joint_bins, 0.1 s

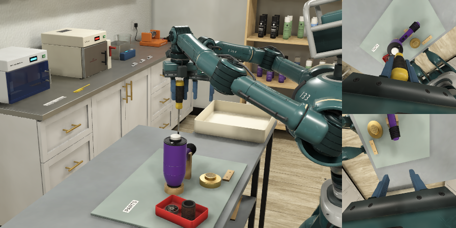R joints 101 49 -85 88 -84 104 -45, 501 -279 1111, 0 0 -100, 100 -8 0, 55. L joints 112 -6 -93 44 -71 103 -12, 532 -33 1182, -1 1 -100, -89 -46 0, 29. Torso joints 429. Base. Camera 149 1352 1622, 27 -90 -33, -96 -29 2

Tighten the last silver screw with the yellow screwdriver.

128 128 128 128 128 128 128 128 129 129 126 130 130 126 165 2 128 128 128 128
